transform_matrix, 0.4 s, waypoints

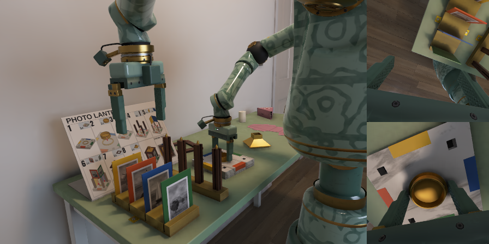R 385 -73 45, 0 1 -100, 92 -40 0, 67. L 358 377 281, 0 -1 -100, 0 -100 1, 110. Base. Camera 1 753 394, 54 -81 -23, -83 -55 -5
right matrix: 0.398 0.918 0.003 0.385 0.917 -0.398 0.008 -0.073 0.008 -0.001 -1.000 0.045; gripper: 0.067
left matrix: 1.000 0.000 0.005 0.358 0.000 -1.000 -0.007 0.377 0.005 0.007 -1.000 0.281; gripper: 0.110
base: 0.000 0.000 0.000

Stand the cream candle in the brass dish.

right matrix: 0.398 0.917 0.001 0.385 0.917 -0.398 0.008 -0.073 0.008 -0.003 -1.000 0.056; gripper: 0.068
left matrix: 1.000 0.000 0.005 0.358 0.000 -1.000 -0.007 0.377 0.005 0.007 -1.000 0.282
